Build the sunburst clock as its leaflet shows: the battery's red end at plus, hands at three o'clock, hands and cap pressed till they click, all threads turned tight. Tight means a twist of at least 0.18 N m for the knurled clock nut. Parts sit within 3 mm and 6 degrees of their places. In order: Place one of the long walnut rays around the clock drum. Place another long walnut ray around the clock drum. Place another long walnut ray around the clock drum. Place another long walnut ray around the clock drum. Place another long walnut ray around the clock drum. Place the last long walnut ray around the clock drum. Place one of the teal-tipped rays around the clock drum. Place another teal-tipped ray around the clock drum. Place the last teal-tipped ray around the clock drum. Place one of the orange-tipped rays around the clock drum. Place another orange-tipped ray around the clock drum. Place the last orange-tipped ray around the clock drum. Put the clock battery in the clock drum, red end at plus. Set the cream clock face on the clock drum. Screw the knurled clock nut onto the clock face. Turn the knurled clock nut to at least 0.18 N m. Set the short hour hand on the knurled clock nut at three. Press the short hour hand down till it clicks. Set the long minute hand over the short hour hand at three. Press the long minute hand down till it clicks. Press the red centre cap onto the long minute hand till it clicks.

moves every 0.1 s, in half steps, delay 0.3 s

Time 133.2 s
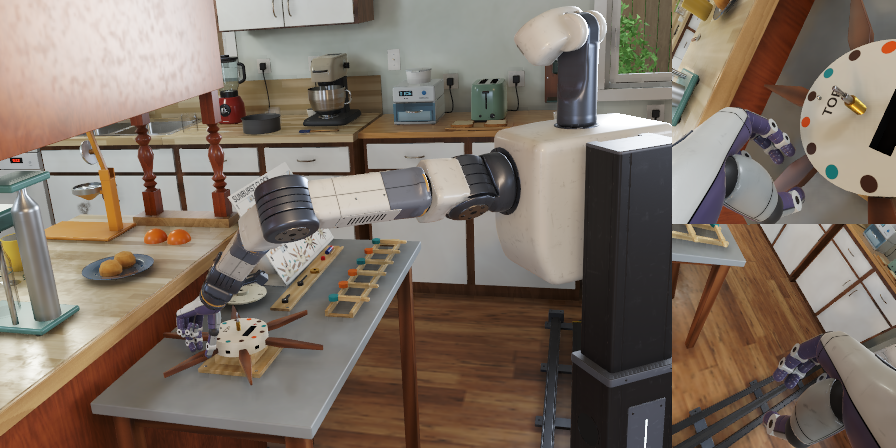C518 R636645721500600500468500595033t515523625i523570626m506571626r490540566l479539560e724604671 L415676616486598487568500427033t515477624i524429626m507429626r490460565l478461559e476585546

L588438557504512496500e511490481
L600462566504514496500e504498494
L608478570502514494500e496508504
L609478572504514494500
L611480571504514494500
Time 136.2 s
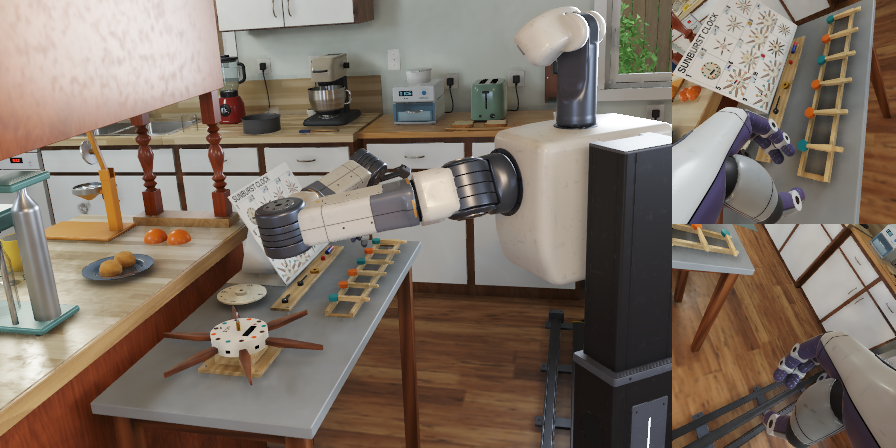C518 R626645723500600500461500592033t515523625i523570626m506571626r490540566l479539560e717604679 L502645670500600500539500408033t515477624i524429626m507429626r490460566l478461559e470605575

B503497556
B503496561
B503496566
B503496570
B504496574
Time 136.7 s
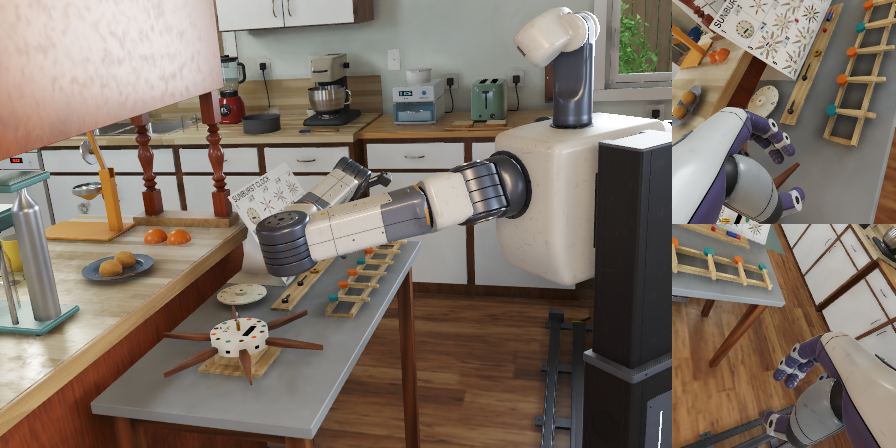C518 R597645725500600500442500582033t515523625i523570626m506571626r490540566l479539560e698604699 L487645647500600500558500418033t515477624i524429626m507429626r490460566l478461559e475605550

B504495578
B503494582
B503493583
B503493584
B503493586
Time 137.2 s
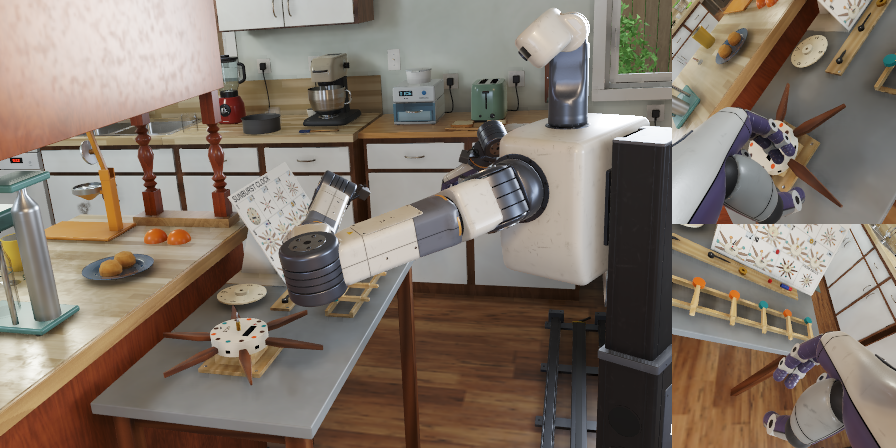C518 R562645719500600500424500564033t515523625i523570626m506571626r490540566l479539560e663604721 L475645615500600500576500435033t515477624i524429626m507429626r490460566l478461559e490605516

B502493587
B501492588
B501493586
B501493586
B500493583
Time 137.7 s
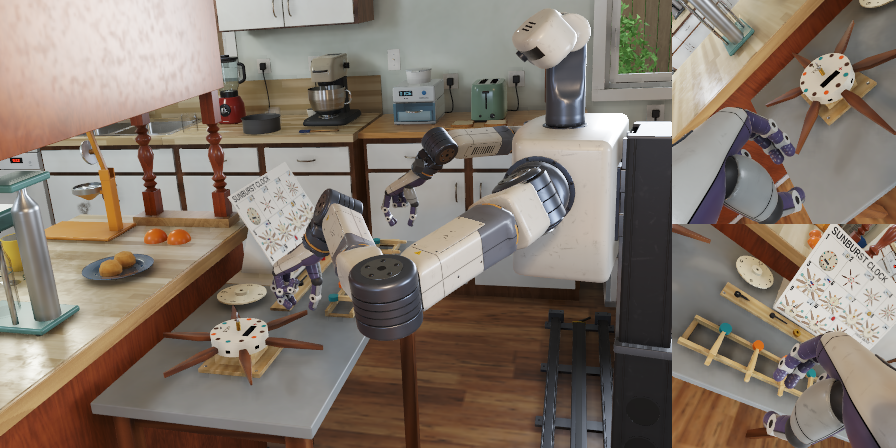C518 R522645697500600500406500534033t515523625i523570626m506571626r490540566l479539560e620604733 L475645570500600500594500465033t515477624i524429626m507429626r490460566l478461559e519605485

B500493581
B500493578
B499494574
B498495571
B499495567
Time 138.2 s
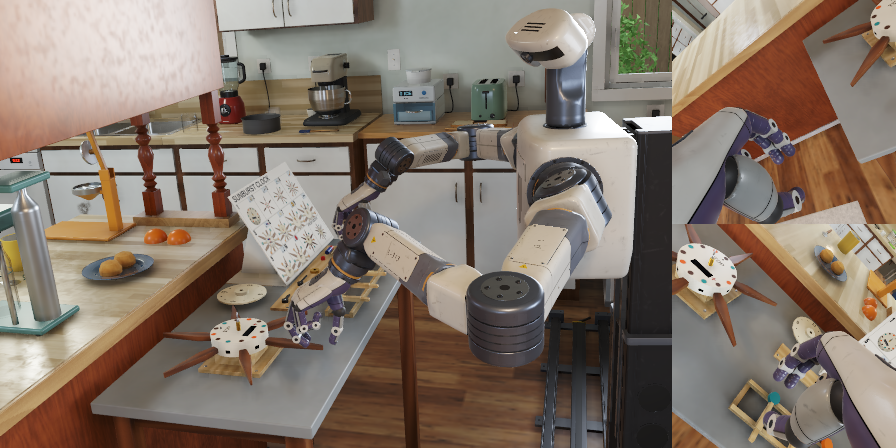C518 R495645668500600500400500505033t515523625i523570626m506571626r490540566l479539560e578604732 L488645533500600500600500495033t515477624i524429626m507429626r490460566l478461559e556605464

B499495561
B498496556
B498497551
B499497544
B499498538
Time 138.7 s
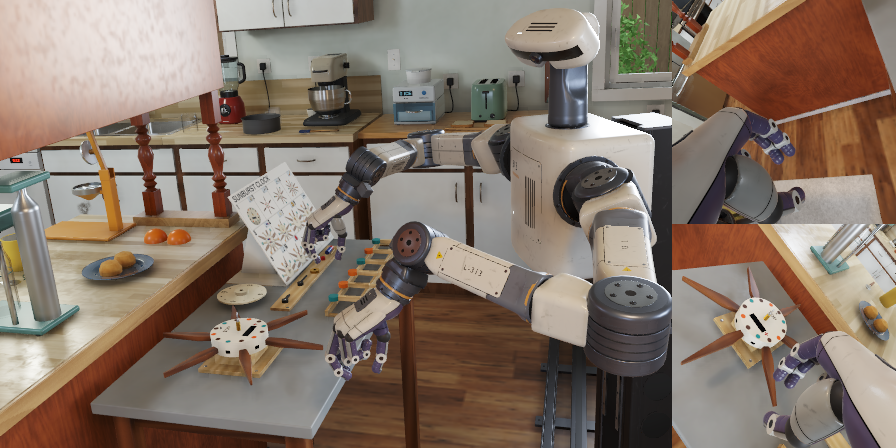C518 R483645643500600500401500484033t515523625i523570626m506571626r490540566l479539560e547604721 L505645510500600500599500516033t515477624i524429626m507429626r490460566l478461559e590605456

B499498532
B499499524
B499499518
B500499510
hold
